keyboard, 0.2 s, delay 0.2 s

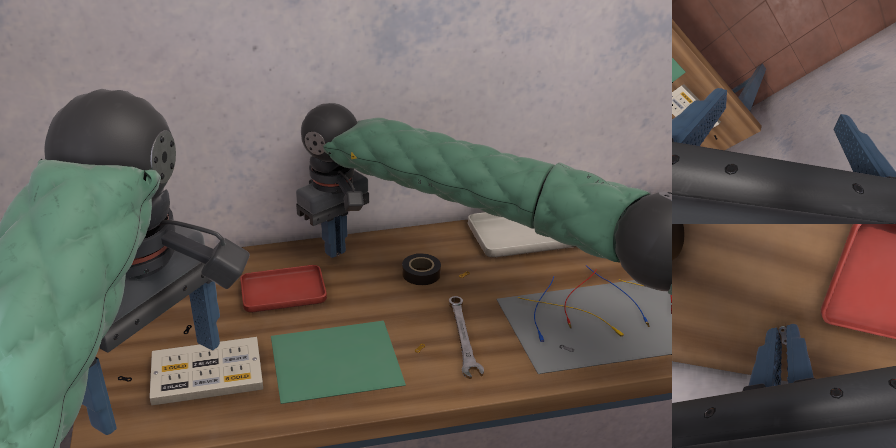R -29 726 1085, 0 100 0, -81 0 -59, 8. L -168 456 499, 0 100 0, -58 0 -81, 110. Camera 1515, -2 53 85, 100 4 0

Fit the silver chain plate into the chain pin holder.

R> a11 r5 s16 e8
